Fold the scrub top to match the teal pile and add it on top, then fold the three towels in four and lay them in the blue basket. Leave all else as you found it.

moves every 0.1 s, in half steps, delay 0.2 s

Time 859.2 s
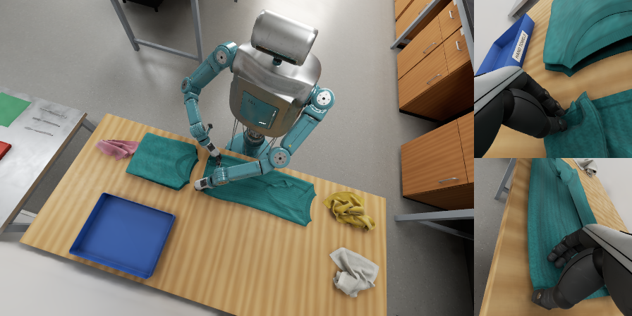C568 R484769354500600499569499428047t515516625i521578625m504578625e448719439 L470765305500600500597500524000t514465625i521450625m504450626e561697327

Rt500505500i500495500m500495500
Rt500505500i500495500m500495500
Rt500505500i500494500m500494500
Rt500506500i500494500m500495500
Rt500506500i500494500m500495500
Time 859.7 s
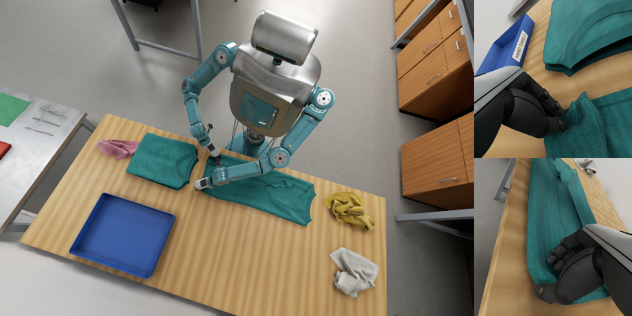C568 R484768354500600499569499428033t515524625i521572626m504571625e448719439 L470765305500600500597500524000t514465625i521450625m504450626e561697327

Rt500506500i500493500m500495500
Rt500506500i500493500m500495500
Rt500506499i500492499m500495500
Rt500506499i500492499m500495500
Rt500506499i500492499m500495500
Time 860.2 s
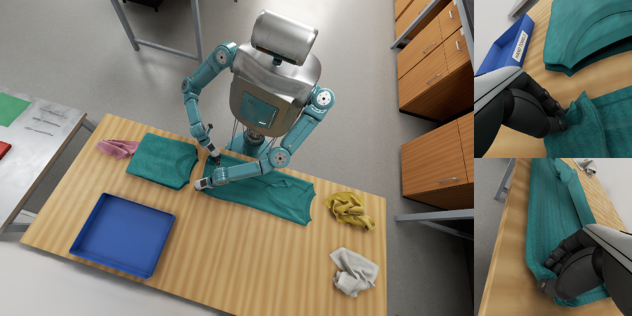C568 R484768354500600499569499428018t515531625i522565626m504564625e448719439 L470765305500600500597500524000t514465625i521450625m504450626e561697327

Rm500495500
Rt500504500i499493500m500495500
Rt500504500i499493500m500494500
Rt500505500m500494499
Rt500507499i500498498m500494499
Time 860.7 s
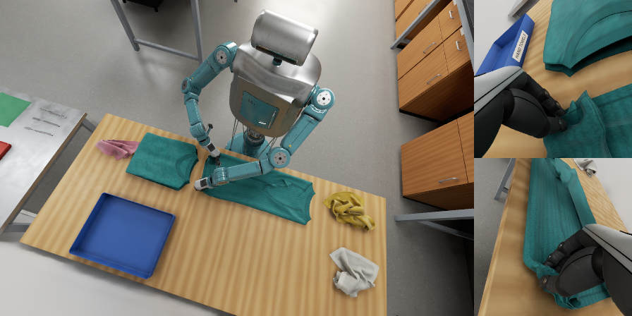C568 R484768354500600499569499428006t515537625i522558626m504558626e448719439 L470765305500600500597500524000t514465625i521450625m504450626e561697327

Rt500503499m500493499
Rm500496499
Rt501509497i499490498m500497498
Rt502515495i499487497m500497497
Rt502519494i499485496m500495497
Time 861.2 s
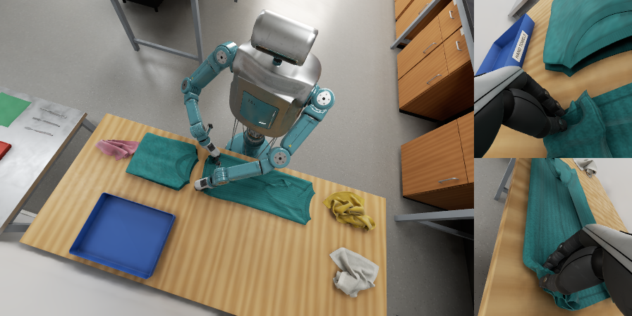C568 R484768354500600499569499428004t514536625i521557626m504553626e448719439 L470765305500600500597500524000t514465625i521450625m504450626e561697327

R499506502
R500506500
R502506501
R503506500
hold
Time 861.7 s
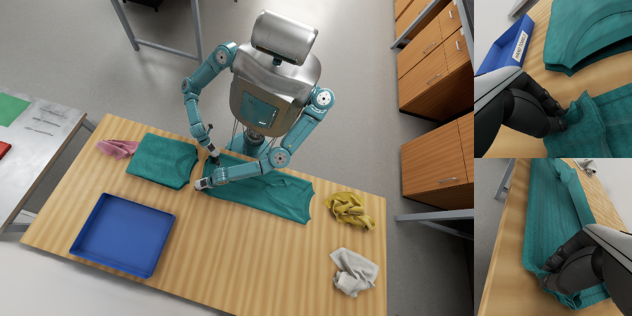C568 R484768354500600499569499428002t514537625i522553626m504554626e448719439 L470765305500600500597500524000t514465625i521450625m504450626e561697327

R503506500
R504504498
hold
R502506497
hold
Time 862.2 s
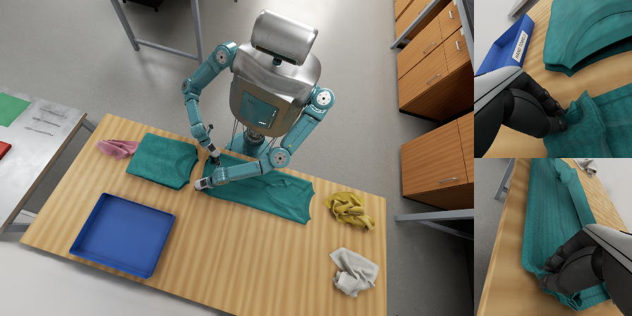C568 R485768353500600499569500428002t514536625i522552626m504554626e449719438 L470765305500600500597500524000t514465625i521450625m504450626e561697327

R502504497
hold
R504506498
R504506498
hold
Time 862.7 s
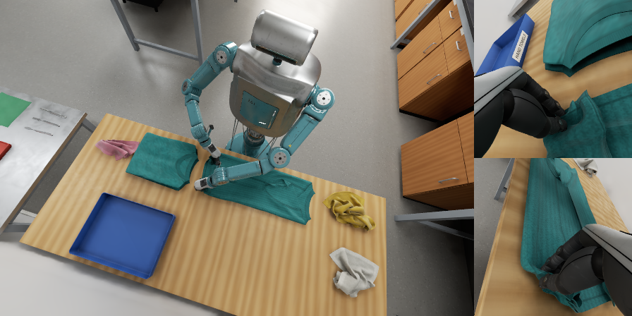C568 R485768353500600500569500428002t514536626i522552626m504554626e449720437 L470765305500600500597500524000t514465625i521450625m504450626e561697327

R501504498
hold
R503506500
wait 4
R506492499 L504492498
R511478498 L508480496e516488482
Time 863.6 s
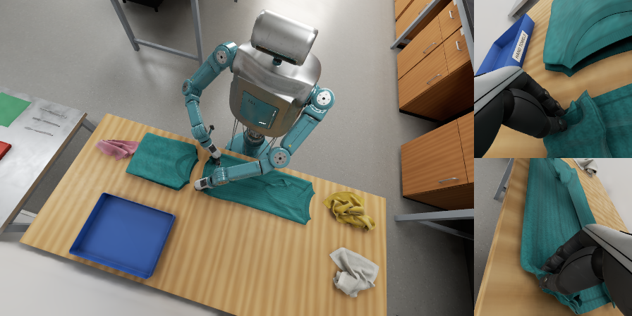C568 R486768352500600499569500428002t514536626i522552626m504554626e449720437 L470765305500600500597500524000t514465625i521450625m504450626e561697327

R517460498 L514466495e526482472
R522446497 L518456496
R524440495 L522450494
R524442495 L524446491
R525444496 L529446491
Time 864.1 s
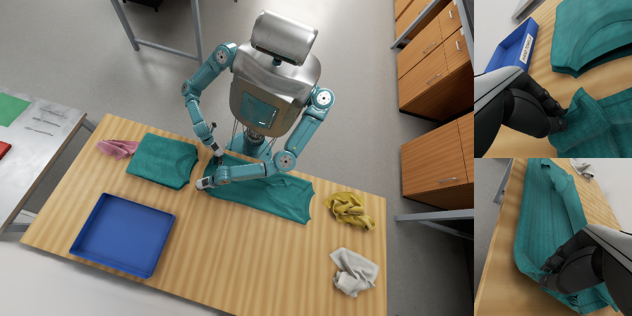C568 R490759352500600500569500428002t514536625i522552626m504554626e449719435 L473757304500600500597500524000t514465625i521450625m504450626e566694322

R526444495 L529444491
R528446493 L529444491
R528448493 L532446491
R528448493 L533448492
R530448493 L532446491e535470479
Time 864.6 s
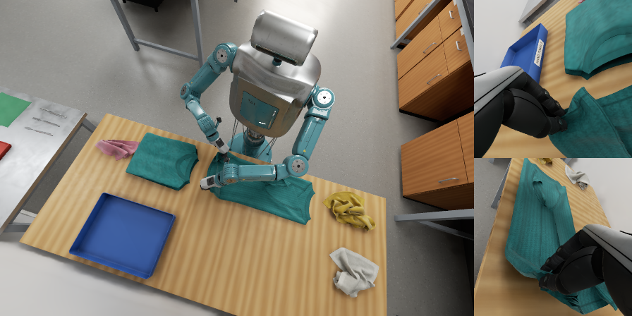C568 R497744350500600500569500428002t514536625i522553626m504554626e448718427 L481741302500600499597500524000t514465625i521450625m504450626e576688314

R533448492 L533448489e534468481
R534450491 L537450490
R534450491 L537450490
R534452491 L538452489
R537454490 L538452489
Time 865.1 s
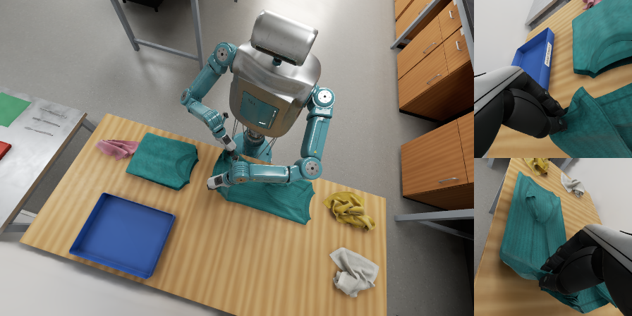C568 R506730348500600500569500428002t514536625i522553626m504554626e450716416 L491727299500600500597500524000t514465625i521450625m504450626e586681309

R537456490 L538454489
R530462490 L533464492
R522474494 L525474493
R511488498 L512486497
R503496500
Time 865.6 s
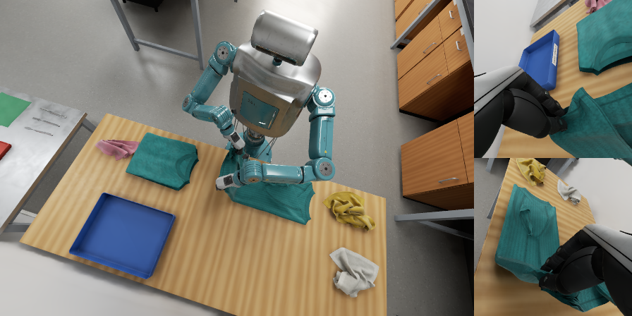C568 R515718345500600500569500428002t514536625i522553626m504554626e455712403 L500716297500600500597500524000t514465625i521450625m504450626e595676306

hold
hold
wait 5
B500502500
B498510500
B495522500
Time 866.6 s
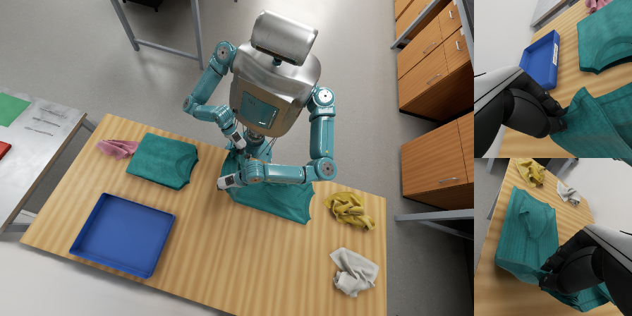C568 R516717345500600500569500428002t514536625i522553626m504554626e456711401 L501715296500600500597500524000t514465625i521450625m504450626e596675306

B491534500
B489545501
B487552501
B486557500
B485558500
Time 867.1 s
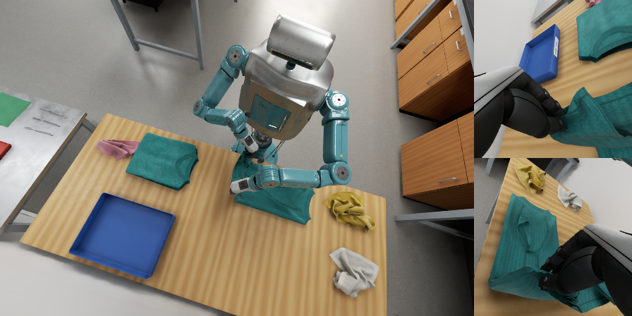C568 R533717340500600500569500428002t514536625i522553626m504554626e470711397 L518715291500600500597500524000t514465625i521450625m504450626e611675301

B486557500
B487553500
B489545500
B491535501
B494525501
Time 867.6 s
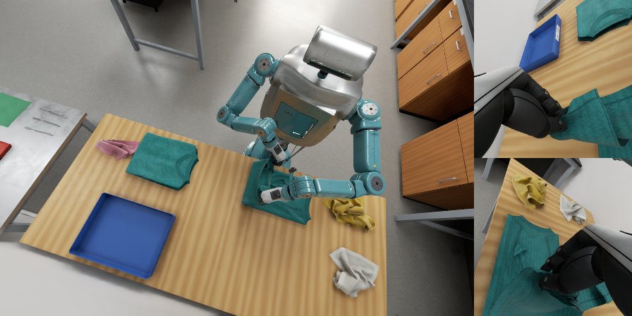C568 R564717331500600500569500428002t514536625i522552626m504554626e502711388 L550715282500600500597500524000t514465625i521450625m504450626e642675292

B497512500
hold
hold
hold
hold
